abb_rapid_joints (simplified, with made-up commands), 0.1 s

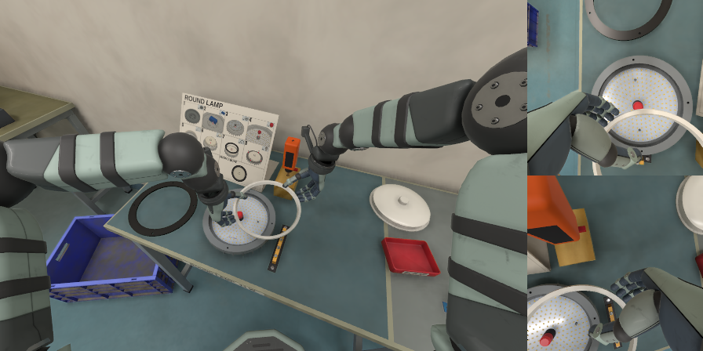R joints 145 4 7 103 -5 -40 92, 501 -116 997, -2 74 -67, 8 -67 -74, 56, tips 12 5 105, 18 74 106, 3 74 105, -11 74 102. L joints 119 26 76 114 69 -15 117, 455 49 995, 37 -64 -67, 28 -61 74, 56, tips 13 -5 104, 17 -73 105, 4 -75 105, -10 -74 102. Torso joints 722. Base. Camera 134 -4 1455, 68 -5 -73, -7 -100 0
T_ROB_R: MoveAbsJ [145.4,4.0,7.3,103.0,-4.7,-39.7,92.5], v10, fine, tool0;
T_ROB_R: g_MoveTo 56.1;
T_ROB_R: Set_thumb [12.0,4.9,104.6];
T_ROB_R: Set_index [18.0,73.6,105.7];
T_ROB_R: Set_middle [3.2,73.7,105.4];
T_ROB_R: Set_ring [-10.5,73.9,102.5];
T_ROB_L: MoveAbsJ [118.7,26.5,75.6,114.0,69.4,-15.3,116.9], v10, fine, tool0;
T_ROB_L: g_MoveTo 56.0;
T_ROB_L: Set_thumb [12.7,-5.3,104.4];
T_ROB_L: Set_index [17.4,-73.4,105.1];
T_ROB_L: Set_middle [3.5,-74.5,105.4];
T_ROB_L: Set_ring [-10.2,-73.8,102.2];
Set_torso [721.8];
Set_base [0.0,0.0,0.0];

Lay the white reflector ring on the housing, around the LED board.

T_ROB_R: MoveAbsJ [145.2,4.3,7.7,103.1,-5.1,-39.6,92.8], v40, fine, tool0;
T_ROB_R: g_MoveTo 41.1;
T_ROB_R: Set_thumb [12.1,5.0,104.6];
T_ROB_R: Set_index [17.9,73.8,105.8];
T_ROB_R: Set_middle [2.8,62.8,104.4];
T_ROB_R: Set_ring [-10.5,73.7,102.5];
T_ROB_L: MoveAbsJ [118.5,26.5,75.9,113.9,68.7,-14.9,117.2], v30, fine, tool0;
T_ROB_L: g_MoveTo 40.5;
T_ROB_L: Set_thumb [12.8,-5.1,104.4];
T_ROB_L: Set_index [17.4,-73.6,105.1];
T_ROB_L: Set_middle [3.0,-64.5,104.8];
T_ROB_L: Set_ring [-10.2,-73.6,102.2];
Set_base [0.0,0.2,0.0];
